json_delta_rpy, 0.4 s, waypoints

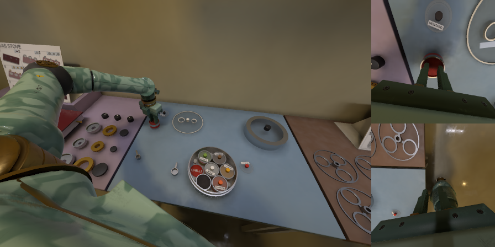R 344 -402 182, -1 0 -100, -82 -57 1, 25. L 465 439 50, -1 1 -100, 0 -100 -1, 22. Base. Camera 128 40 553, 59 34 -73, 50 -87 0

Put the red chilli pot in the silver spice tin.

{"right": {"position": {"x": -0.1, "y": -0.1, "z": 0.0}, "rotation": {"roll": 0.1, "pitch": -0.1, "yaw": 0.0}}, "left": {"position": {"x": -0.4, "y": 0.4, "z": 1.2}, "rotation": {"roll": 0.0, "pitch": -0.1, "yaw": 0.0}, "grip": 0.31}, "base": {"forward": 0.0, "left": 0.2, "turn_left": 0.0}}
